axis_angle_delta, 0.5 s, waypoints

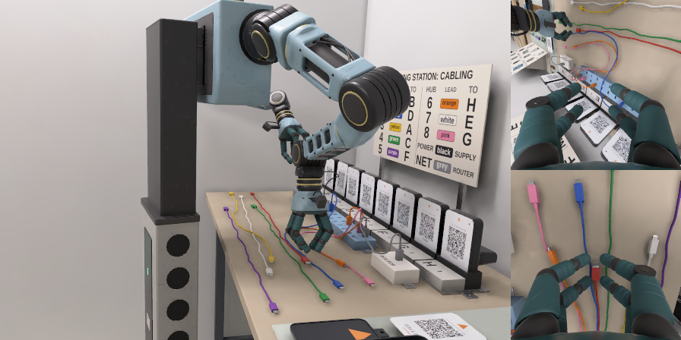R 174 -238 49, -3 -17 -98, -98 18 0, 11, tips 19 -15 129, 19 13 129, -19 13 129, -19 -13 128. L 330 113 214, -1 -70 -71, 0 71 -70, 39, tips 18 28 131, 19 -28 131, -19 -27 131, -19 27 131. Base. Camera -344 -1075 407, 40 90 -18, 92 -40 3

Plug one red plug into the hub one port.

right position: 0.0 -0.5 -2.6; rotation: 0.05 -0.23 0.97 1.3; gripper: 1.5; thumb: 0.0 -0.1 0.2; index: 0.0 0.3 0.2; middle: 0.0 0.2 0.2; ring: 0.0 -0.3 0.3
left position: 0.0 0.0 0.0; thumb: 0.0 0.0 0.0; index: 0.0 0.0 0.0; middle: 0.0 0.0 0.0; ring: 0.0 0.0 0.0
